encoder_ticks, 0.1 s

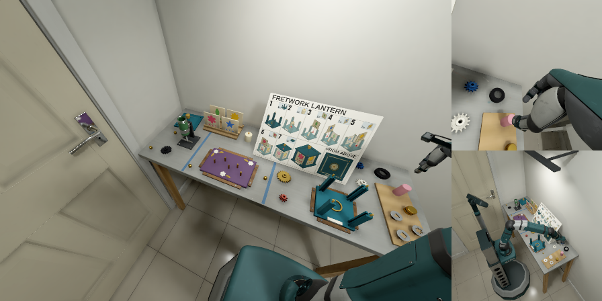R joints 29 14 96 33 0, 575 -267 181, 0 0 -100, 88 -48 0, 19, tips 15 23 124, 16 69 125, 6 44 74. Torso joints 473. Base. Head 25 49. Camera 11 206 622, 59 28 -75, 42 -91 0
2377,2212,3136,2424,2044,19,15,23,124,16,69,125,6,44,74,473,0,0,2048,2332,2606

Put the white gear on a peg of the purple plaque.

2355,2203,3181,2388,2043,8,15,26,123,16,66,124,6,43,74,473,0,0,2048,2332,2606
